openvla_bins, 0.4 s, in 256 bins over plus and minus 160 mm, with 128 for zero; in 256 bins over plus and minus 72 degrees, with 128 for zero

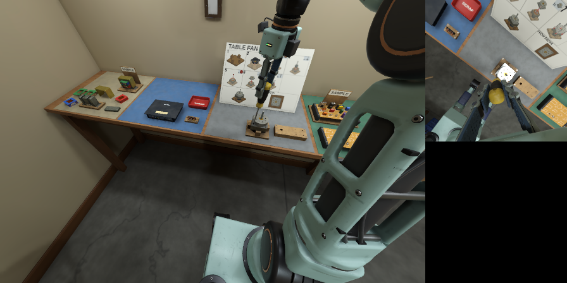R 184 -187 525, -2 62 79, 76 -50 41, 31. Base. Camera 522, 0 -63 -78

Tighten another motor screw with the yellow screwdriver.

128 128 128 128 137 138 0 128 128 128
